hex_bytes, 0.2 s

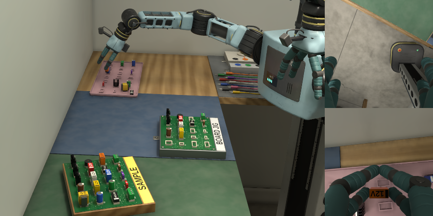R -213 665 1939, -50 87 4, 10 1 99, 0, tips 19 -6 131, 19 7 131, -19 20 131, -19 -20 131. L 355 400 1085, 0 100 0, -44 0 90, 112, tips 19 66 131, 19 -66 131, -19 -66 131, -19 66 131. Base. Camera 755, 2 40 91, 100 -5 0

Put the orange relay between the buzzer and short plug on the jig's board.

7627427147108039ADFFA8008008008008008008008008008008008007FD7FB801800800800000800800800800800800800800800800800800800800800
